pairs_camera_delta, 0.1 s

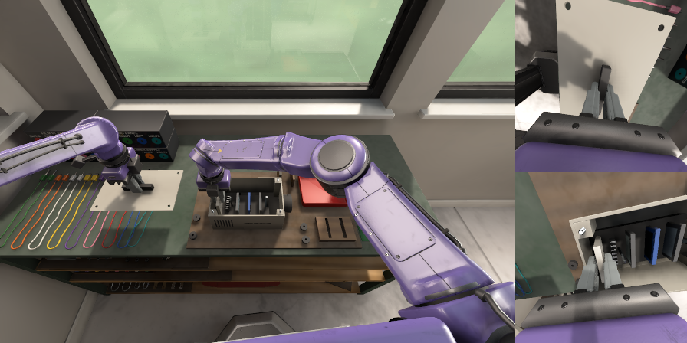R -131 88 733, 0 62 78, 100 0 0, 16. L -366 45 662, 0 62 78, -1 -78 62, 13. Base. Head -6 52. Camera 726, 0 -62 -78

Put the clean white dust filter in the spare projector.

R: position x=+0 y=-1 z=-2 grip=+8 | L: position x=+0 y=+0 z=-1 grip=-6
